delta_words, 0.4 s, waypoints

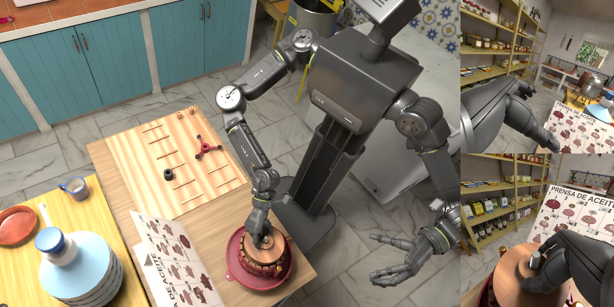R 172 967 358, 39 85 -37, -69 1 -72, 29, tips 12 10 104, 12 65 105, 5 38 52, -9 36 47, -18 35 42. L 366 683 225, -85 49 20, 29 12 95, 81, tips 13 10 103, 18 -89 104, 3 -89 105, -11 -90 102, -24 -88 86. Base. Camera 1960, 5 81 58, 100 -6 0

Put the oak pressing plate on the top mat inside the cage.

R down 4 tipaway 0 close 15t501523495i503478495m500500500r500500500l500500500 L right 0 tipaway 0 B500500500
